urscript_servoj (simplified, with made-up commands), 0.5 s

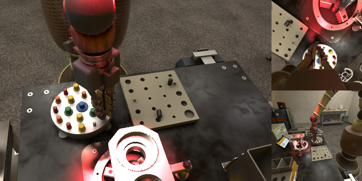R joints -17 23 36 85 5 33 -46, 593 188 66, 3 6 -100, 85 -52 -1, 8. Torso joints 143. Base. Camera 920 265 547, -65 0 -76, -10 99 8
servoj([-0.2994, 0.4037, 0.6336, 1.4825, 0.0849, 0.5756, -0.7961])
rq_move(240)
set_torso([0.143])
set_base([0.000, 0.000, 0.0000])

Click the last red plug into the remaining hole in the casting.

servoj([-0.2991, 0.4240, 0.6427, 1.4736, 0.0864, 0.5546, -0.7986])
rq_move(255)
